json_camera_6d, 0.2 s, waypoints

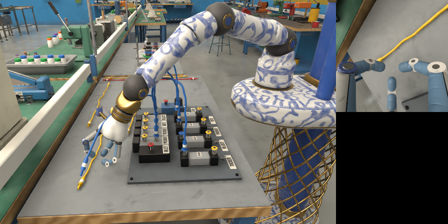R -211 143 746, -48 84 25, 82 34 46, 30, tips 0 -23 132, 19 12 132, -20 11 133. Base. Camera 1309, -1 -89 -45
{"arm": {"position": [-0.211, 0.143, 0.746], "rotation": [-0.304, -0.427, 0.852, 0.821, 0.336, 0.461], "gripper": 0.030, "thumb": [0.000, -0.023, 0.132], "index": [0.019, 0.012, 0.132], "middle": [-0.020, 0.011, 0.133]}, "base": [0.000, 0.000, 0.000]}

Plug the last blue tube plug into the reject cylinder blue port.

{"arm": {"position": [-0.205, 0.129, 0.741], "rotation": [-0.304, -0.428, 0.851, 0.821, 0.335, 0.462], "gripper": 0.030, "thumb": [0.000, -0.024, 0.133], "index": [0.019, 0.012, 0.132], "middle": [-0.020, 0.011, 0.133]}, "base": [0.000, 0.000, 0.000]}
